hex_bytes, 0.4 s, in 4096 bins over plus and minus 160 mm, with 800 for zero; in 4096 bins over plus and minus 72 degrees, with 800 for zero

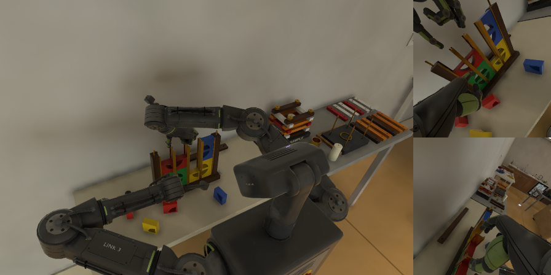R -65 698 773, -10 98 19, 87 0 49, 70, tips 15 4 125, 24 89 126, 6 89 126, -10 40 66, -21 39 60. L -73 840 612, 1 100 0, 19 0 -98, 0, tips 27 -83 87, 27 -143 97, 5 -40 64, -10 -37 59, -21 -38 54. Base. Camera 1736, 3 66 75, 100 -5 0

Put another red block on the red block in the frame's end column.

8008008008008008004498008008008008008008008008008008008008008008007A37148CA8008008008CF786AC996D7DEA9D91480D64DAA88017ED8357FE7F9826800800800
